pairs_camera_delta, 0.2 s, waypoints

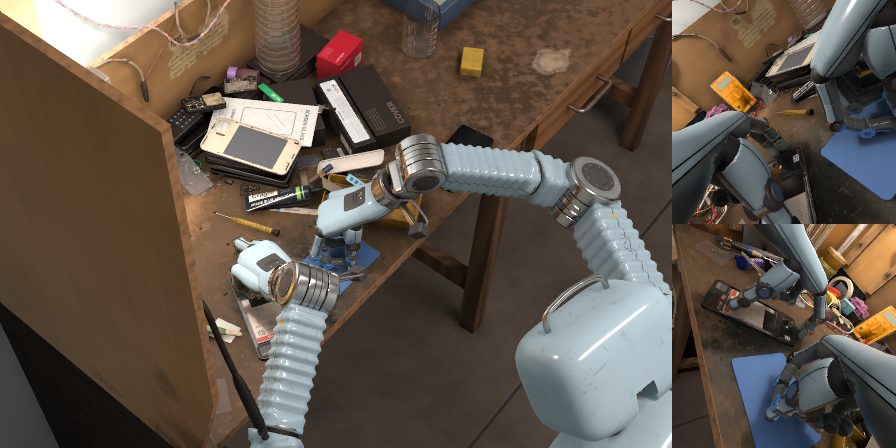R 10 54 1687, 22 60 77, -98 12 18, 0, tips 23 77 127, 24 92 125, 5 62 78, -10 58 73, -21 58 67. L -105 103 1641, 4 65 76, 55 62 -56, 108, tips 13 -20 126, 25 -155 128, 6 -155 127, -9 -63 72, -21 -61 62. Camera 2145, 0 -61 -79

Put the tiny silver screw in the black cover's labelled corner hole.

R: position x=+0 y=+0 z=+0 thumb thumb_x=+0 thumb_y=+0 thumb_z=+0 index index_x=+0 index_y=+0 index_z=+0 middle middle_x=+0 middle_y=-1 middle_z=+1 ring ring_x=+0 ring_y=+0 ring_z=+1 little little_x=+1 little_y=+0 little_z=+0 | L: position x=+3 y=+3 z=-3 rotation rx=-0.3 ry=+0.3 rz=-0.1 thumb thumb_x=+0 thumb_y=+1 thumb_z=+0 index index_x=+0 index_y=+0 index_z=+0 middle middle_x=+2 middle_y=+1 middle_z=-1 ring ring_x=+0 ring_y=+0 ring_z=+0 little little_x=+1 little_y=+0 little_z=+0
